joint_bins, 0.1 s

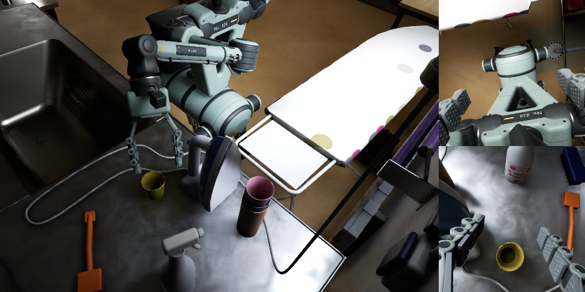R joints 106 2 67 89 107 95 -60, 514 -631 175, 52 -29 -80, -49 -87 0, 77. L joints 159 15 -105 83 -25 105 -112, 333 -9 316, 0 0 -100, 0 -100 0, 116. Torso joints 268. Camera 867 -852 715, -42 50 -76, 71 70 7

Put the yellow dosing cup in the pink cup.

127 130 132 136 130 133 112 170 128 128 128 128 128 128 128 255 128
